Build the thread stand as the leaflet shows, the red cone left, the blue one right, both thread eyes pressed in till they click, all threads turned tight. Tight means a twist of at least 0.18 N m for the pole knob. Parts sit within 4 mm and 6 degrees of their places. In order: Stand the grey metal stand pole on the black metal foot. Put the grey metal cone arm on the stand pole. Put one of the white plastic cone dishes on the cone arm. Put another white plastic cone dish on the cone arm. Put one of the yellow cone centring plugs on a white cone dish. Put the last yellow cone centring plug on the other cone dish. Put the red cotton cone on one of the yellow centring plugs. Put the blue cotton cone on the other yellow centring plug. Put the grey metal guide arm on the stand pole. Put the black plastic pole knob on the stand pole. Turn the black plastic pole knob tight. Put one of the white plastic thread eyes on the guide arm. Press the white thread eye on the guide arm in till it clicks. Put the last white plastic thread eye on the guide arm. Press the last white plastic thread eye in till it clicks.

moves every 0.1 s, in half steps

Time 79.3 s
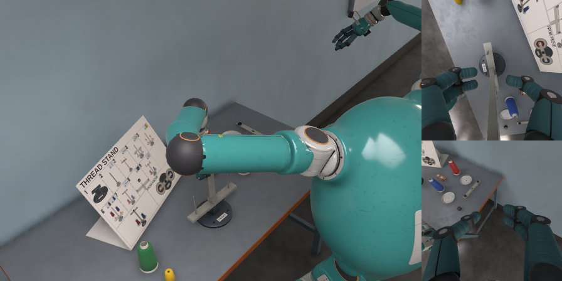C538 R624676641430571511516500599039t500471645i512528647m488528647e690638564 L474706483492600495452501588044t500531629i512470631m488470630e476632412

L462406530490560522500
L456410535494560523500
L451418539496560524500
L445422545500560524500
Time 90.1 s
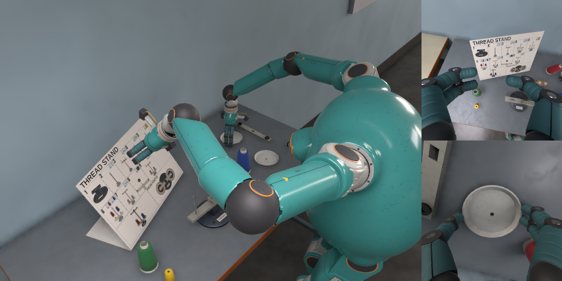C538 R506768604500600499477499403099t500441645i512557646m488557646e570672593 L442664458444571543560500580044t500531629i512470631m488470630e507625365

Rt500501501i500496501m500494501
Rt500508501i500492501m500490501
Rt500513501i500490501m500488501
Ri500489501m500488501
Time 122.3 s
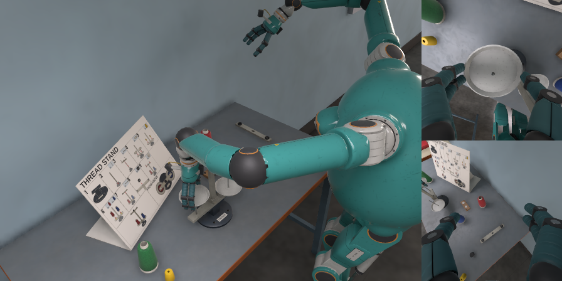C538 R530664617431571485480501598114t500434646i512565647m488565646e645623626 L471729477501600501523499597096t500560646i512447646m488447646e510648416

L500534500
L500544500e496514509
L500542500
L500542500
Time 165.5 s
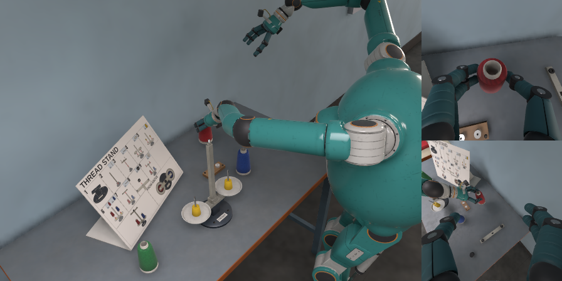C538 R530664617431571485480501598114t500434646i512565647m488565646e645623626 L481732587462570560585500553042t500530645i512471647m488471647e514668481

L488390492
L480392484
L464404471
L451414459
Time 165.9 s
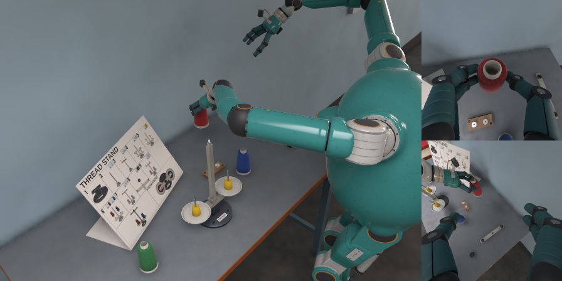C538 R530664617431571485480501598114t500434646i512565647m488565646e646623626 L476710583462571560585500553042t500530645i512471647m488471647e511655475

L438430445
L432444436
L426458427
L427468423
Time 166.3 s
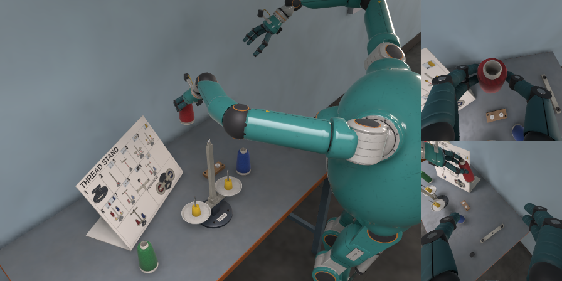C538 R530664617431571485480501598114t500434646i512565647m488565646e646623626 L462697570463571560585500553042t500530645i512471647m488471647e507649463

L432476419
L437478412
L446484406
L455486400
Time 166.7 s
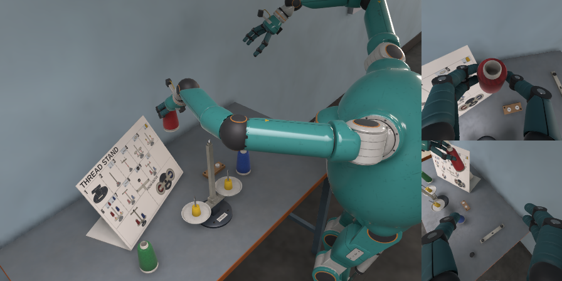C538 R530664617431571485480501598114t500434646i512565647m488565646e646623626 L448693552463571560585500552042t500530645i512471647m488471647e505649450

L470490396e502492416
L484490394e507488410
L502494392e512488401
L518498393e520490397
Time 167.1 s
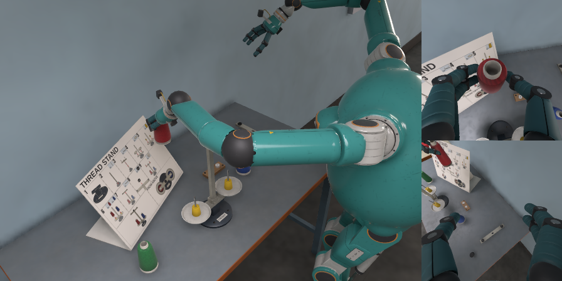C538 R530664617431571485480501598114t500434646i512565647m488565646e645623626 L444691529463570560585500553042t500530645i512471647m488471647e507647430

L533498396e530486397
L542498400e538484400
L552504404e544484404
L557508408e551484409
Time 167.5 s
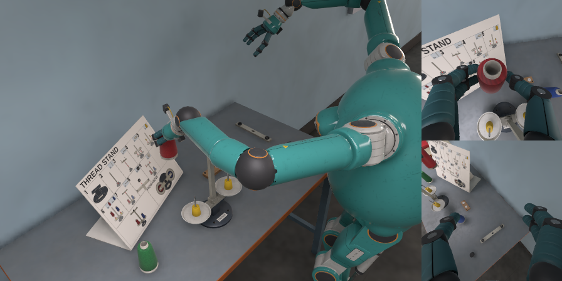C538 R530664617431571485480501598114t500434646i512565647m488565646e645624626 L451691509462570560585500553042t500530645i512471647m488471647e515644408

L561508411e559478415
L564514415
L560526420
L553542430498502499500
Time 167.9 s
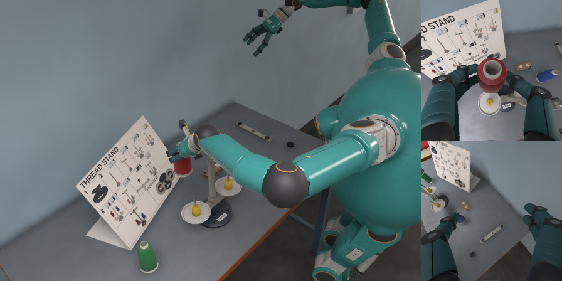C538 R530664617431571485480501598114t500434646i512565647m488565646e645623625 L466695488463570560585500553042t500530645i512471647m488471647e528639391

L534544458
L515540481
L505526496
hold
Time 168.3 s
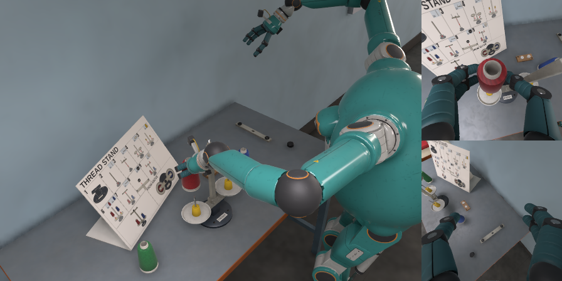C538 R530664617431571485480501598114t500434646i512565647m488565646e645623625 L471703482463570561585500552042t500530645i512471647m488471647e532640386

hold
hold
hold
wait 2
L506504485498500499500
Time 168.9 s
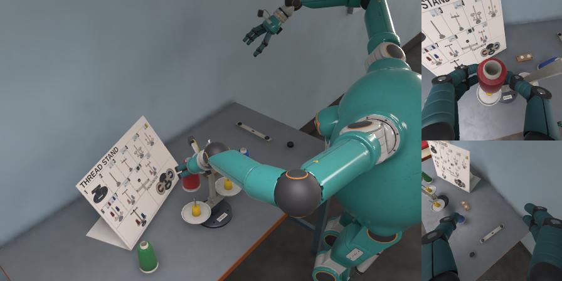C538 R530664617431571485480501598114t500434646i512565647m488565646e646623625 L471703482463571561585500552042t500530645i512471647m488471647e532640386

L512510469497500498500
L511518474
L506524487
L502528497
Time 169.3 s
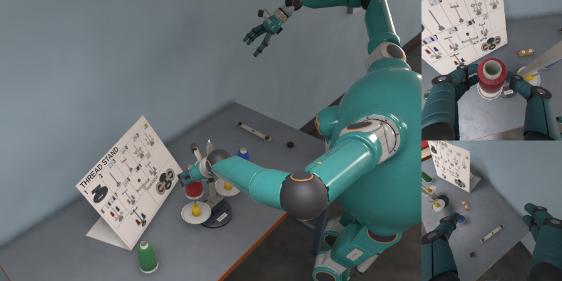C538 R530664617431571485480501598114t500434646i512565647m488565646e646623625 L473708477464572560585499552042t500530645i512471647m488471647e534639384

L500530500
L500536500
L500540500
L500542500
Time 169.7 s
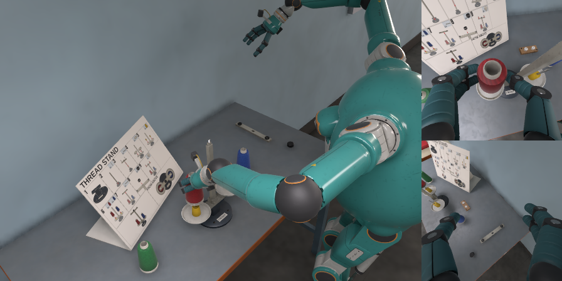C538 R530664617431571485480501598114t500434646i512565647m488565646e645623625 L472716478464572560585499552042t500530645i512471647m488471647e533642385

L500542500
L500542500
L501542498
L501542498
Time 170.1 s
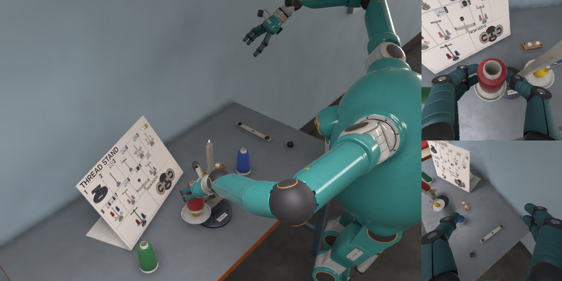C538 R530664617431571485480501598114t500434646i512565647m488565646e646623625 L473725478464572560585499552042t500530645i512471647m488471647e530647387

L500540500e489514509
L500530500
L500518500499500502500
L501516498
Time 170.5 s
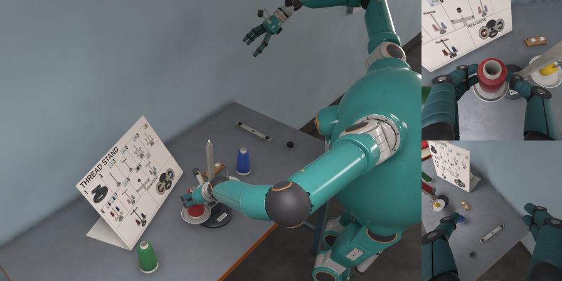C538 R530664617431571485480501598114t500434646i512565647m488565646e645623625 L473731478464572559585500552042t500530645i512471647m488471647e528649388

L500512500
L500508500i500510498m500512497
hold
hold
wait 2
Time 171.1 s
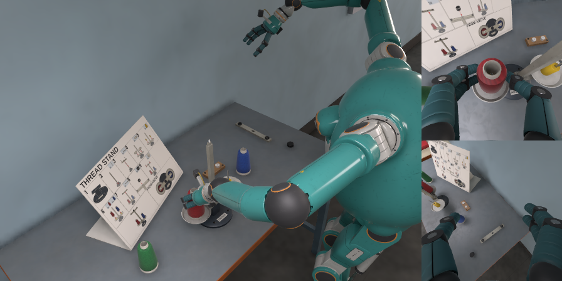C538 R530664617431571485480501598114t500434646i512565647m488565646e645623625 L472732478463572560585500552044t500531645i512470647m488470647e528651388

Lt500493499i500505499m500506499
Lt500501500i500501500m500501500
Lt500502500i500499500m500499500
Lt500503500i500497500m500497500
Lt500503500i500496500m500496500
L500502500t500508500i500492500m500492500
Lt500508500i500492500m500492500
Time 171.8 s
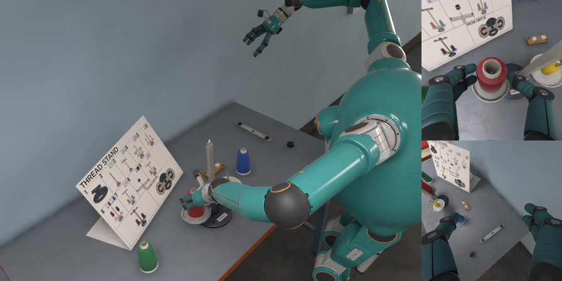C538 R530664617431571485480501598114t500434646i512565647m488565646e645623625 L473733478464572559585500552055t500536645i512464647m488464647e528651388

Lm500494500
hold
hold
Lt500501500
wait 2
R496492481t500510500i500491500m500491500 L507478490
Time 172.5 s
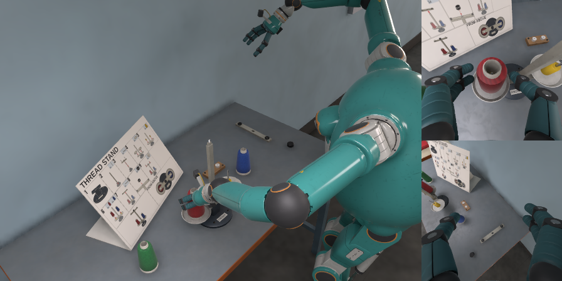C538 R530664617431571485480501598114t500434646i512565647m488565646e646623625 L473733478464572559585500552064t500541645i512460647m488460647e528651388

R494484457500496500500t500513500i500488500m500488500 L512452479
R490488427500490500500t500512500i500488500m500488500 L519428469
R485502409500486500500t500507500i500488500m500488500 L523412467
R482516400500482500500t500504500i500490500m500495500 L516400477500494500500
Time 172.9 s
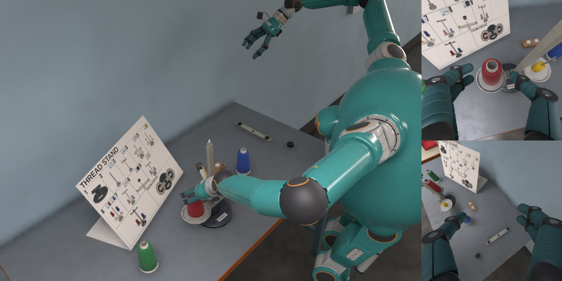C538 R528662603432571481474501597088t500446646i512552646m488552646e642621625 L476718471463572559585500553064t500541645i512460647m488460647e536641383

R483528401500480500500t500504500i500495500m500495500 L507396493501488498500
R484540407500482500500t500506500i500496500m500495500 L501394506501484498500
R484548411500482500500t500499500i500499500m500498500 L498392510502480501500
R486558415500482500500t500501500i500494500m500495500e447492495 L493394514502480501500
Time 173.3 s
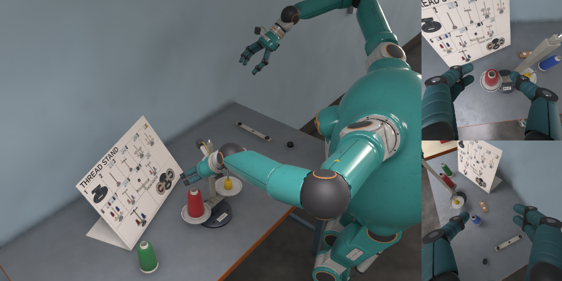C538 R525670583435571472461500592078t500451646i512545646m488546646e633619624 L477695471457571555578500562064t500541645i512460647m488460647e544633379

R487566420500482500500t500501500i500499500m500498500e444496493 L490396518502480501500
R489574429500480500500t500505500e441504493 L487398525503480499500
R488580436500480500500t500503500i500499500m500498500 L482398534503480499500
R490584444499482502500t500506500i500496500m500495500 L474410545500480500500
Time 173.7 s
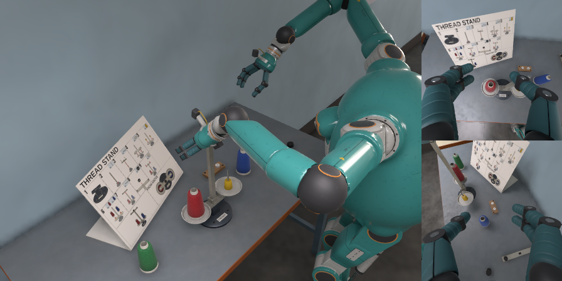C538 R522685566440571464448500586073t500453646i512544646m488544646e620620622 L474673476449571548568499573064t500541645i512460647m488460647e541632382

R491594453500482500500t500500499i500499500m500499500 L469430552500482500500e439498553
R493596461500482500500t500501500i500502500m500501500 L471460548502488501500e451496546
R493600468500482500500i500503500 L478488536
R495600475502482501500i500502500 L487502518500498500500
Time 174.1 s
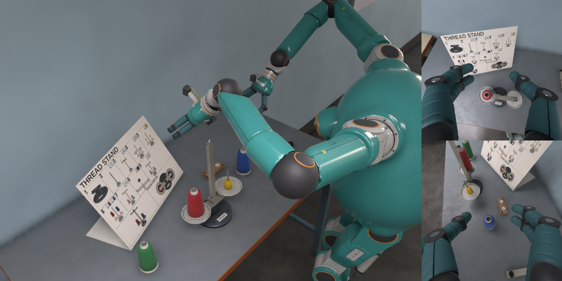C538 R521707557445571455437501578071t500455646i512543647m488543646e606628621 L468664486444571543561500579064t500541645i512460647m488460647e530632391

R496602481502482501500 L495502507
R499600487500484500500e464572499
R500596493500488500500
R499576497
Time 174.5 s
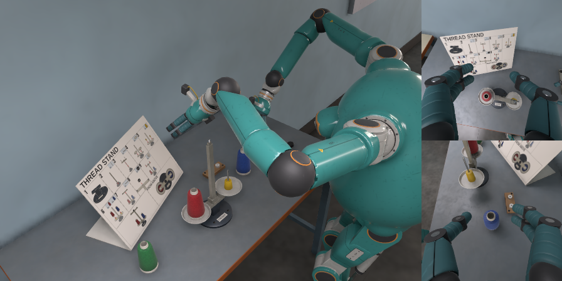C538 R521728554451571450429500570071t500455646i512544647m488543646e597642621 L467663486444571543561500579064t500541645i512460647m488460647e529631392

R498556499500496500500e492552504
R499526502e503536507
hold
hold
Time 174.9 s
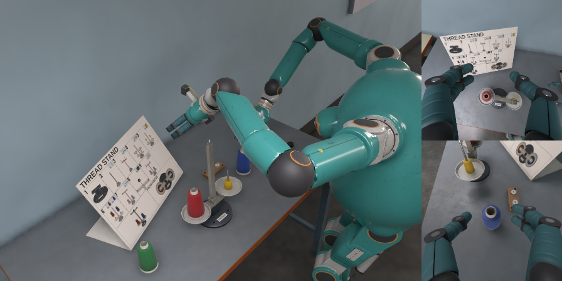C538 R521735553452571449427500569071t500455646i512544647m488543646e596650622 L467664486444571543561500579064t500541645i512460647m488460647e529632392

hold
R498502499
hold
R500500500
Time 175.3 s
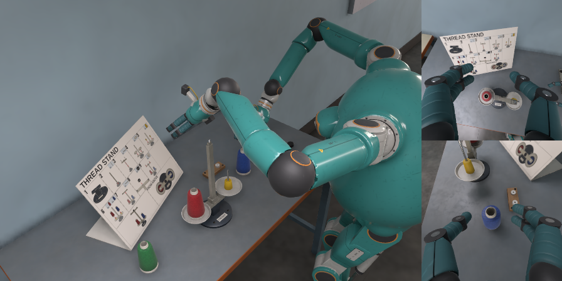C538 R520735553452571449427500569071t500455646i512544647m488543646e596650621 L467664486444571543561500579064t500541645i512460647m488460647e529632392

hold
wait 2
R496520492e494524498
R491538484e491548496
R490546483
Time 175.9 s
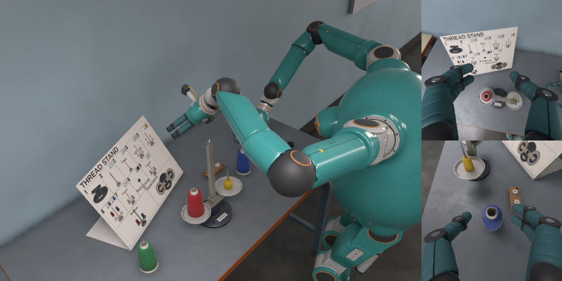C538 R520739552452571449427500569071t500455646i512544647m488543646e595655621 L467664486444571543561500579064t500541645i512460647m488460647e529632392

R489540488
R494538491
R498532496
R500528500
